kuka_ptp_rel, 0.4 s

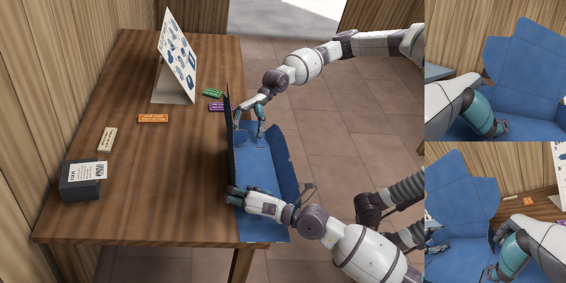R joints 56 61 -46 111 74 -28 47, 683 -177 818, -2 76 -65, 100 3 0, 62, tips 21 17 153, 30 99 155, 6 99 155. L joints 39 38 -30 110 17 -21 75, 733 99 800, 39 -75 -53, -91 -24 -33, 57, tips 35 -22 153, 30 -99 155, 6 -98 154. Torso joints 413. Base. Camera 899 818 1673, -6 -74 -67, -100 2 7

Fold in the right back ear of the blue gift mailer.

R: PTP_REL {A1 2.98, A2 -5.30, A3 0.09, A4 4.25, A5 -18.57, A6 -13.36, A7 12.79}
R: SET_index({index_x -0.3, index_y 0.3, index_z -1.0})
L: GRIP(62.0)
